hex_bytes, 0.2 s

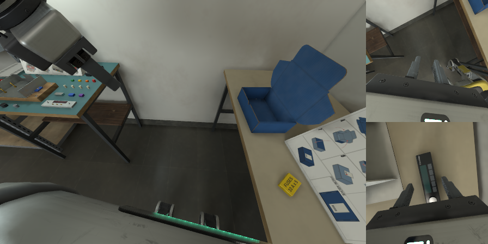R 733 435 -24, 0 91 41, 100 0 0, 72. L -153 138 221, 20 91 35, 74 9 -67, 33. Base. Head 12 52. Camera 1292, 0 78 62, 100 0 0

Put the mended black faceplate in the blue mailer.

79C8098B07F780081658D800800800800800800B3F800800800800800
